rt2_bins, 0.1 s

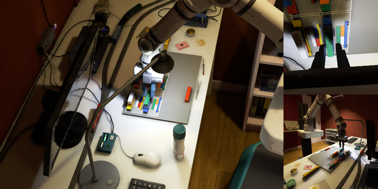R 615 127 66, -4 20 -98, -98 -21 0, 21. Base. Camera 68 1209 1421, 31 -59 -75, -90 -43 -4

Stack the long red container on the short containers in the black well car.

0 120 122 129 125 127 128 207 128 128 128
